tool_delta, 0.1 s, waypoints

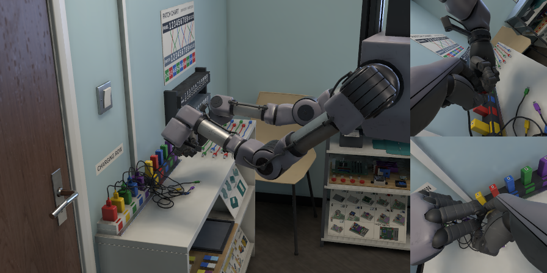R -100 654 1624, -32 50 -80, -74 39 55, 0, tips 15 35 108, 22 56 110, 5 44 66, -11 40 58, -27 39 53. L -106 633 1629, -22 85 48, -26 42 -87, 8, tips 19 -34 125, 21 -49 120, 5 -66 125, -11 -33 67, -26 -32 61. Base. Camera 785, -1 34 94, 100 3 0

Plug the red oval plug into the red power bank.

R499499499500500500499t501504498i500495496m500501497r500501499l500500499 L499501500500499500523t496517496i501482503m500500500r500500500l500499500 B500500500
